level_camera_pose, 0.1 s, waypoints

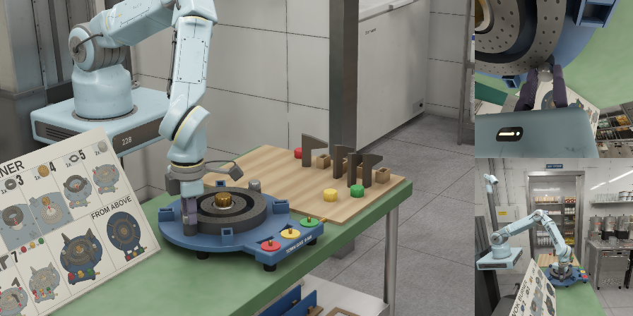R -116 668 1386, 0 100 0, 35 0 -94, 25. Base. Camera 746, -1 37 93, 100 4 0
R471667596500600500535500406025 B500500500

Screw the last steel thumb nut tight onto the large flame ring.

R470667596500600500493500400000 B500499500
